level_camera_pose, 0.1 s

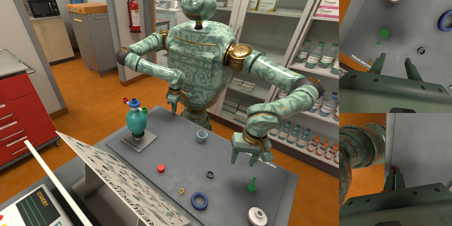R 37 580 781, 0 100 0, -34 0 -94, 5. L 278 517 389, 0 100 0, -99 0 16, 54. Base. Camera 625, 1 61 79, 100 -2 0
R509645445500600500466500406005 L569629347500600500401500516054 B500500500

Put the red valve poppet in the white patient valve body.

R507639444500600500466500406006
